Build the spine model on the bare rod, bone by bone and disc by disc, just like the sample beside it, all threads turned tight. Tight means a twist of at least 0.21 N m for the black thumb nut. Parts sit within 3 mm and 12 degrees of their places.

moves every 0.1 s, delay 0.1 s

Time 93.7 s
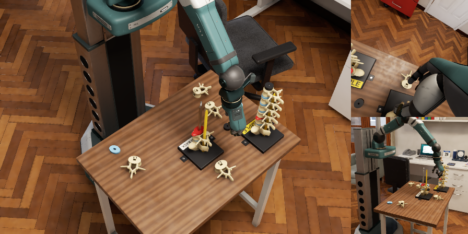C551 R549804485484586549533551421034t515513624i515581625m506544574e501690536

R512497473505494504500
R507497485502497502500
hold
R500499499500500500500
R500499500
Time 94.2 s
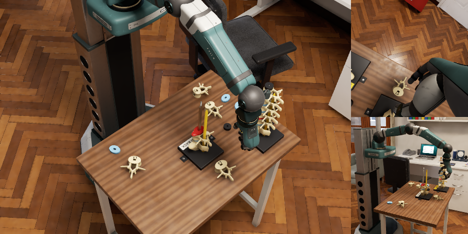C551 R554802473472580554536560429034t515513624i515581625m506544574e505710529

hold
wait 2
R500501500
R500506500e500505500
R500513500e500512500
R500520500e500518500
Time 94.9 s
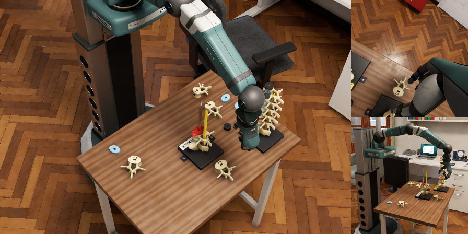C551 R554803473472580554536560429034t515513624i515581625m506544574e505710529

R500522500e500520500
R500521500e500520500
R500519500e500519500
R500517500e500517500
R500515500e500516501
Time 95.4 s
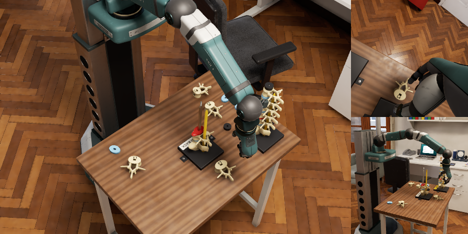C551 R554814473472580554536560429034t515513624i515581625m506544574e505721528

R500518500e500518500
R500519500e500519501
R500518500e500518500
R500517500e500517500
R500516500e500516500
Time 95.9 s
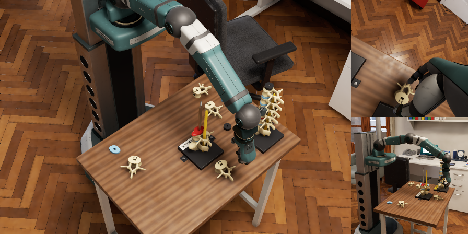C551 R554824473472580554536561429034t515513624i515581625m506544574e505732528

R500515500e500515500
R500514500e499514501
R499513500e499514501
R500508500e499510501
R500502500e499504501
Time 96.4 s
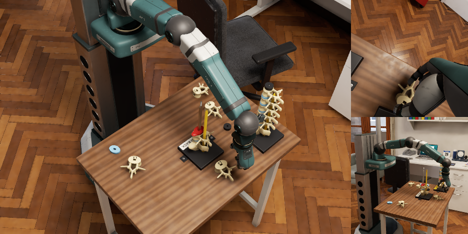C551 R554832473472580554536560429034t515513624i515581625m506544574e505739529

hold
hold
hold
R500502500t500501500i500499500
R500508500t500512500i500488500
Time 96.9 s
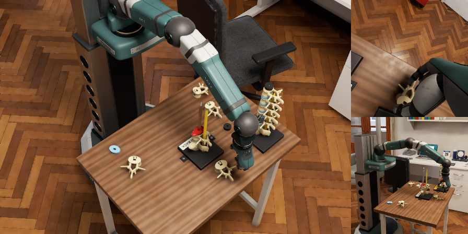C551 R554832473472580554536560429034t515513624i515581625m506544574e505740529

R500514500
R500518500t500511500i500488500
R500517500t500509500i500496500
R500511500t500502500i500496500
Rt500502500i500496500
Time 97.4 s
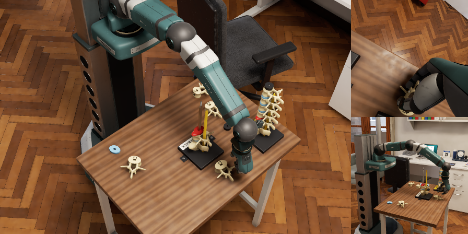C551 R554839473472579554536561429013t515527624i515568625m506544574e505744528

R500500500499500499500t500502500
Rt500504499i500497499
R500500500500500500500t500502500i500499500
Rt500505499i501495499m500500499
Rt501511497i502488497m500500497
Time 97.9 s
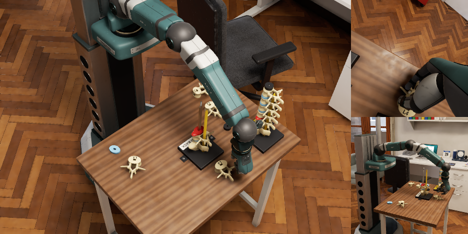C551 R554840473473580553537560429008t515530624i515564625m506544574e505744528

R499499499500499500500t500501500i500499500m500500501
R495497495500495500500t500496501i499504501m500500501
R488495489500491500500t499493502i498507502m500500502
R479496483500486500500
R472498480500482500500
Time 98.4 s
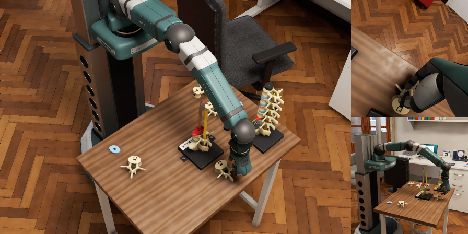C551 R551838469468580551543560433007t515531624i515562625m506544574e504745527

R474502484500485500500
R481505490500490500500i500501500
R490504495
hold
hold
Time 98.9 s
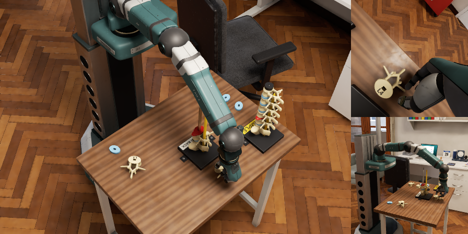C551 R540839463459580543555560442009t515530624i515563625m506544574e500746523

hold
R500505500500499500500
R500511500
R500516500
R500517500
R500515500
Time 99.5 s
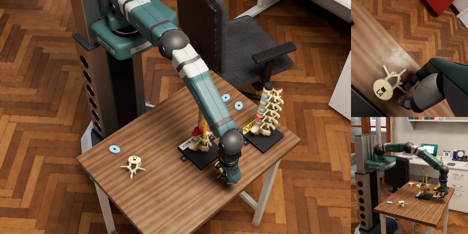C551 R540843463458580543556560443009t515530624i515563625m506544574e500749523

R500509500500500500500
R499505501
hold
R500500500
hold
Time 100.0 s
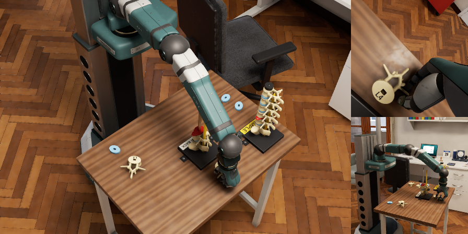C551 R540848463458580543556560443009t515530624i515563625m506544574e500752523

Rt500505500i500496500
hold
Rt500505500i500496500
Rt500504500i501496500
Rt500504500i501496500
Rt500504500i501496500
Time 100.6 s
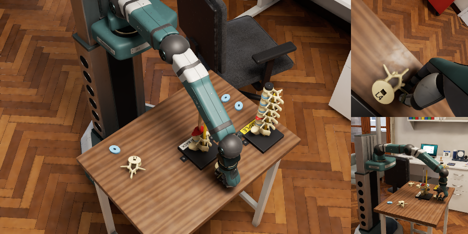C551 R540848463458580543556560443001t515535624i516559625m506544574e500752523

Rt500504500i500495500
Rt500501500i500495500
Rt500503499i500497499m500500499
Rt500507497i501495497m500500497
hold
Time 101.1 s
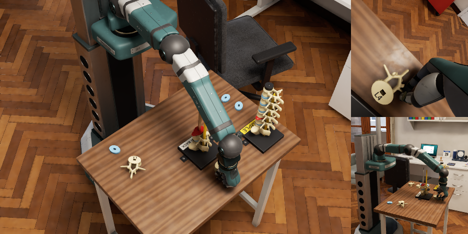C551 R540848463458580543556560443000t515537625i516554626m506544574e500752523

R497500498500501500500t500509498i501493498m500500497
R492499496500503500500t501507498m500500497
R486499492500504500500m500500497
R482500490500503500500m500500497
R478500488
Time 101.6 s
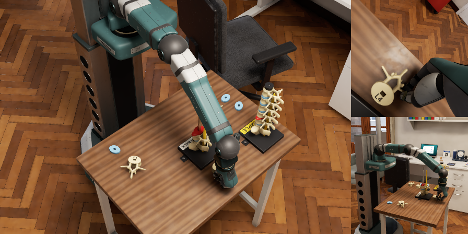C551 R537848461460580545554560441000t515539624i516555626m506544569e498752522

R477500487m500500497
R476500487
R476500487
R476500487m500501498
R477500487500499500500
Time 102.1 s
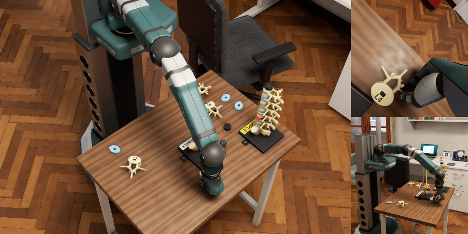C551 R525848454460580545553560440000t515539624i516554626m507544566e492752518

R478500488
R480500489
R485500492
R490500494
R495500497500499500500
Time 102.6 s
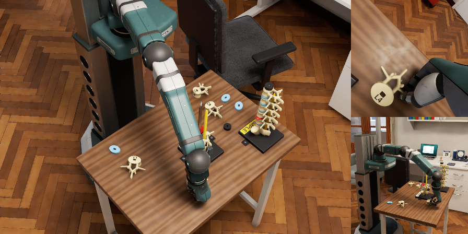C551 R515848448460580545553560441000t515539624i516554626m507545564e487754515

hold
hold
hold
Rt500504499i500497499
Rt501500500i500500501
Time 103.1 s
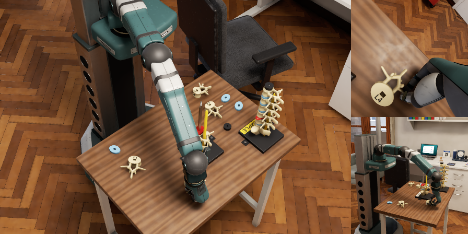C551 R513848448459580544554560441000t515538624i516554626m507545564e486755515

Rt500498500i500502500
Rt500496500i500504499
Rt500492500i499512500m500499503
Rt500492500m500499505
Rt500496500i499506499m500497505
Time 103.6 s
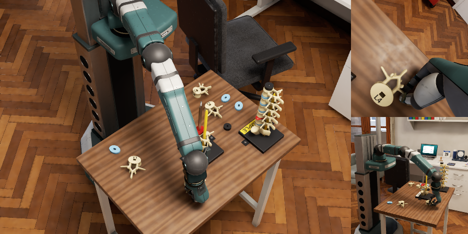C551 R513848448459580544554560441002t515534624i516558626m507545565e486755515

Ri500499499m500498504
Rm500499503
Rm500500502
Rm500500502
Rm500501502
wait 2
R500495500m499501501
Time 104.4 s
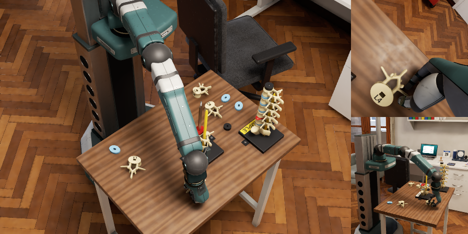C551 R513848448459580544554560441008t515530624i515564626m507543573e486755515

R500490500500501500500
R500485501498505499500
R499484503494511498500
R498486505489521494500
R497491509486529491500
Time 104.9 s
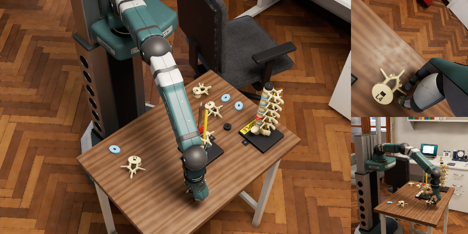C551 R513843448464582544550557435009t515530624i515564626m506543574e485745516

R496495511484534488500
R496497513483535484500
R495499514483535481500
R495500514485534479500
R496501514486533477500
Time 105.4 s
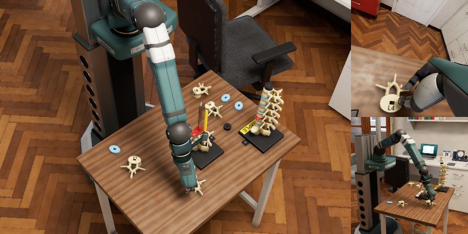C551 R513840453509596526510525404009t515530624i515564626m506543574e480720524

R496502514487531474500
R496502514487528473500
R497502513489524474500
R498502510492517479500
R499502506495511486500
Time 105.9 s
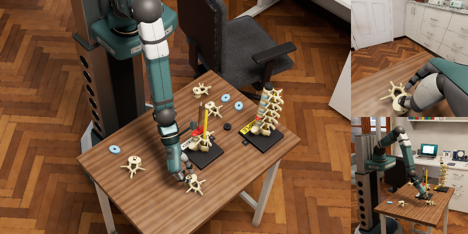C551 R513840459556582487465510407009t515530624i515564626m506543574e479716527

R500501503497505493500
hold
hold
R501500499500500500500
R500501499t500494500i499505500
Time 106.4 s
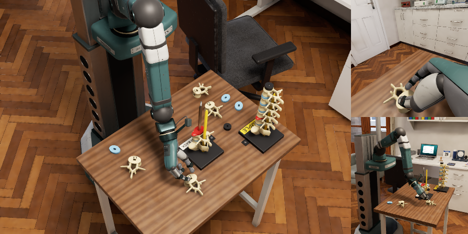C551 R513840460565573477457511410009t515530624i515564626m506543574e480718525

R500502500t500483500i499517500
R500503500i500516500
R501505500
R501507500500499501500
R500508500
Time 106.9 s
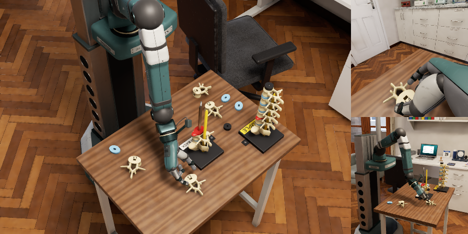C551 R513842460565572477457511410032t515514625i515580626m506544574e480719525

R500509500501500501500
R500512500
R500513500
R500510500
R500507500
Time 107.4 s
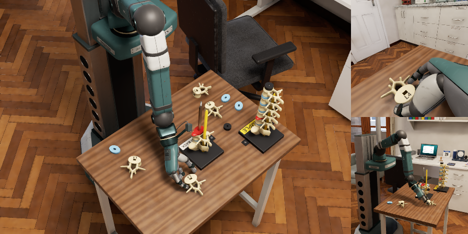C551 R513847460564573479458511410034t515513624i515581626m506544574e481724522

hold
hold
hold
Rt500506500i500495500
hold
Rt500506500i500495500
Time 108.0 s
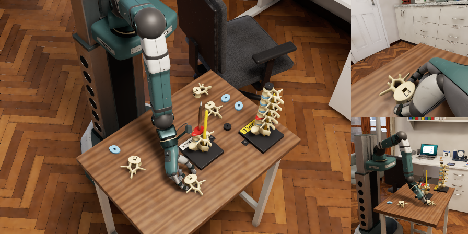C551 R513849460564573479458511410033t515514625i515580626m506544574e481725522

Rt500504500i500494500
Rt500504500i500494500
Rt500503499i500495499
Rt501511498i501489498m501500498
Rt502519496i502483496m501500497
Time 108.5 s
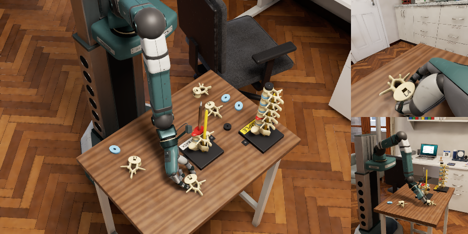C551 R513849460564573479458511410025t515518625i515574626m506543574e481725522

Rt502520496i502482496m500500497
R500500500t501521495i502480495m500500497
Rm500500497
Rm500500497
Rm500500497
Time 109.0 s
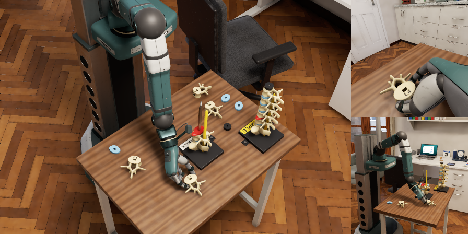C551 R513849460564573479458511410023t515521624i515573625m506544569e481725522

R500497500
R500493501m500500497
R501482503500499500500
R502468506
R503454510501499500500m500501498
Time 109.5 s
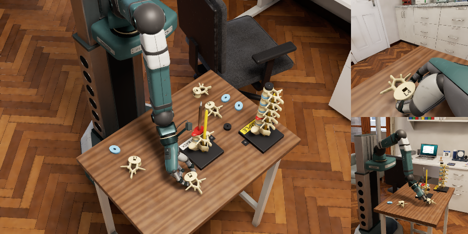C551 R514844461564574479458511410022t515521624i515573625m506544565e481722523

R504444515501498500500
R506440518501497501500
R506438519501497501500
R507438519501497500500
R507438519502497500500
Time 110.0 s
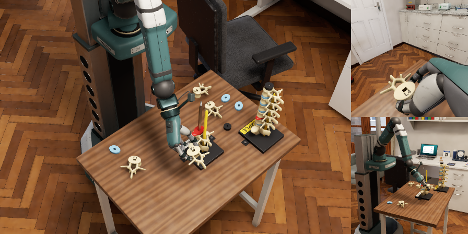C551 R515814469564574482461512409023t515521624i515573625m506545563e476698541

R507439520502497500500
R508441523501497500500
R508449530500496500500
R509460539499494500500
R509473542498494499500
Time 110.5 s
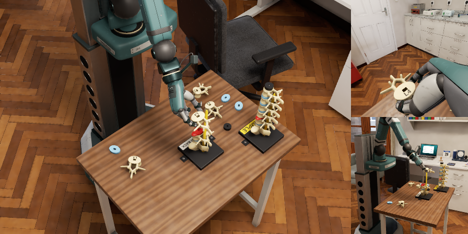C551 R518784482565575487467512407023t515521624i515573625m506545563e466681569

R508486537498495499500
R506496526499496499500
R504502513
R503503505500499500500
Rt500519495
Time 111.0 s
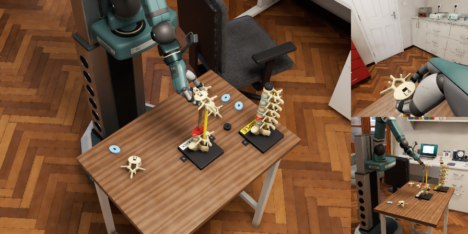C551 R521780496567573489473511404023t515521624i515573625m506545563e460677584

hold
hold
R500501501
R500503501499499500500
R501504501498499500500
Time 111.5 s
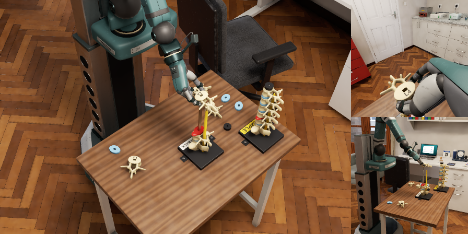C551 R521780497567573490474510404023t515521624i515573625m506545563e461677584

R501505501
R500505500
R500504500
hold
hold
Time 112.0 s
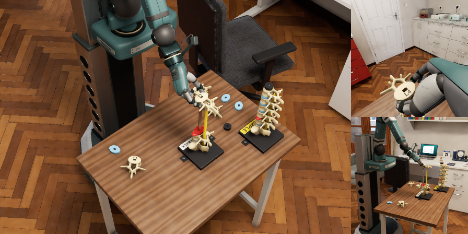C551 R521782497567573489475509404023t515521624i515573625m506545563e462677582

hold
R500502500
R500505500
R500509500
R500512500
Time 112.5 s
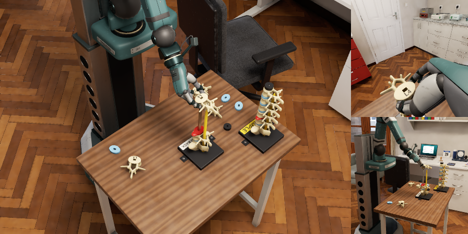C551 R521784497567573489475509404023t515521624i515573625m506545563e462678581

R500515500
R500518500
R499524500
R499531500
R500535500
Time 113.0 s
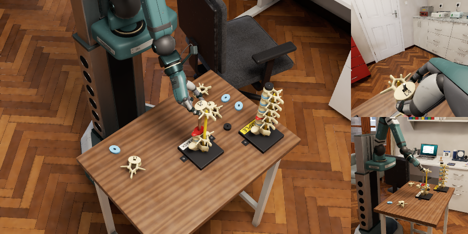C551 R521794497567573489475509404023t515521624i515573625m506545563e467680573

R500537501
R500537501
R499536500
R499532500
R500526500
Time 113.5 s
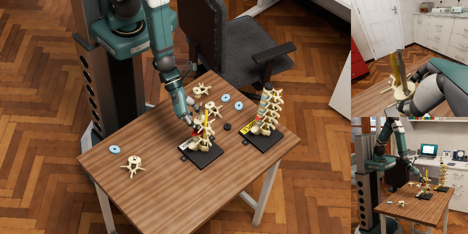C551 R521813497567573489475509404023t515521624i515573625m506545563e477689555

R500516500
R499508500
R499503501
hold
hold
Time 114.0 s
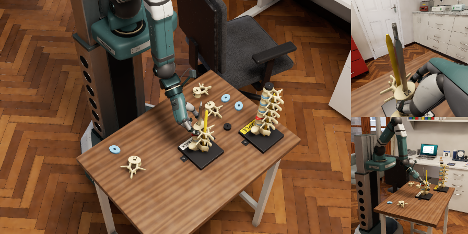C551 R521820497567573489475509404023t515521624i515574625m506545563e481695548

Rt500510498i501489498
R500500500t499500500i500499500
Rt500498500i500502500
Rt500496500i500504500
Rt500494500i500506500m500499503
Rt500494500i500506500m500500506
Rt500496500i500503500m500499507
Rm500500506
Rm500500505
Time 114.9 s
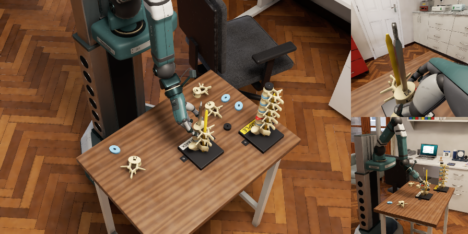C551 R521820497567573489475509404034t514513624i515581625m506544569e481695548

hold
Rm500500502
hold
hold
R498496500
R495492500500501499500
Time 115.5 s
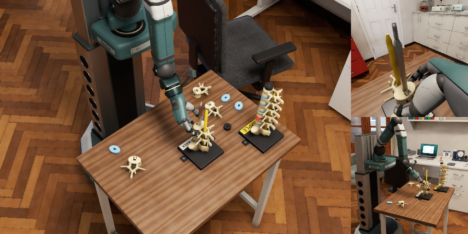C551 R521820497567573489475509404035t514513624i515581625m506544574e481695548

R488487500500503499500
R479486499501506499500
R469495498503511496500
R463509497506517492500
R462528497511523487500
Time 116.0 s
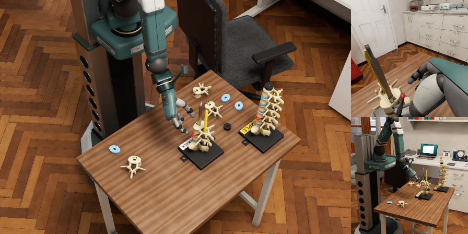C551 R511815496569570482463513408035t514513624i515581625m506544574e475691551

R466541498514526484500
R478542504513521487500
R493535511509511492500
R513523521504497499500
R531513529501484506500
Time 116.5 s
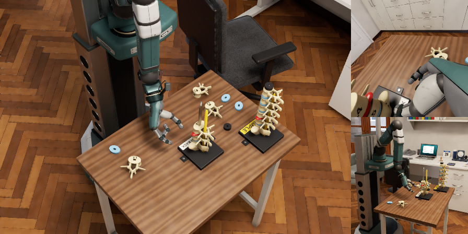C551 R501834499575560473442540429035t514513624i515581625m506544574e477703536

R543506534498476509500
R547504536496473510500
R549504537495472509500
R550505539493472507500
R550505540491473504500
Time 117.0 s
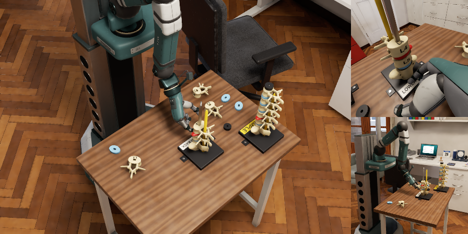C551 R523838518570571501474528408035t514513624i515581625m506544574e491706541

R549506541490475501500
R549506542490476499500
R548506543490476498500
R546506541490478498500
R542506538491480497500
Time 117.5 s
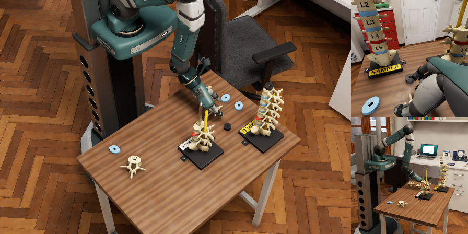C551 R549841541564574520520508402035t514513624i515581625m506544574e514715554

R533504530493485497500
R522502521495490498500
R511500511497495499500
hold
R501500501
